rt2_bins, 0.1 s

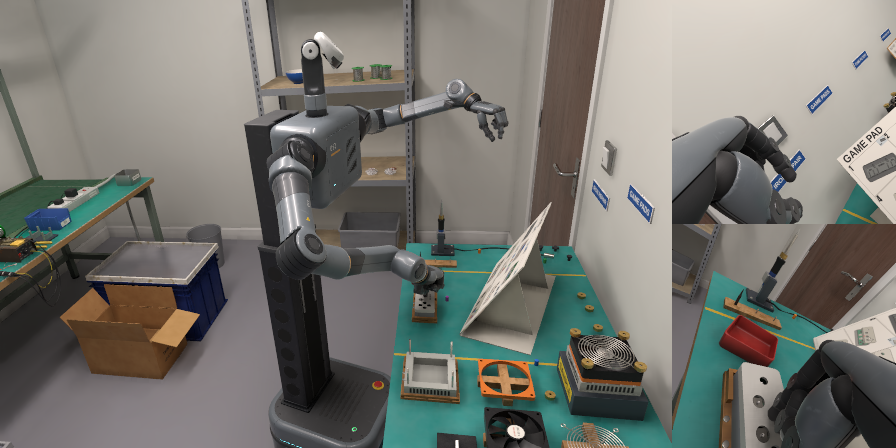R 395 -34 54, 0 16 -99, 26 95 16, 0, tips 24 43 81, 23 45 123, 6 44 75, -13 40 67. L 497 421 427, 37 -22 -90, -86 27 -42, 7, tips 16 -29 124, 25 -63 125, 6 -44 75, -13 -40 67. Base. Camera 748 -1235 910, -43 79 -44, 89 44 -8

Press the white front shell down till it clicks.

0 128 128 126 128 128 128 255 128 128 128 128 128 128 128 128 128 128 128 128 128 128 128 128 128 128 235 128 128 128 128 128 128 128 128 128 128 128 128 128 128 128
